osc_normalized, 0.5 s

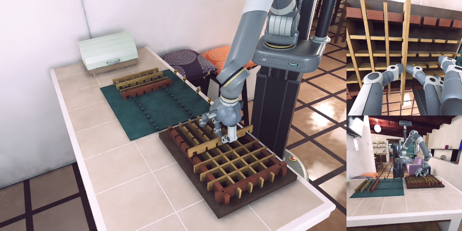R 605 -50 108, -8 -13 -99, -54 -83 15, 2, tips 0 -14 175, 30 95 176, 0 11 177, -30 95 176. Base. Camera 1379 244 794, -68 -45 -58, -51 86 -6

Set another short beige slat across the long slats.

[0.003, -0.004, -0.146, -0.003, -0.009, -0.001, 1.00, 0.000, 0.000, 0.000, 0.000, 0.000, 0.000, 0.000, 0.000, 0.000, 0.000, 0.000, 0.000, 0.000, 0.000, 0.000]
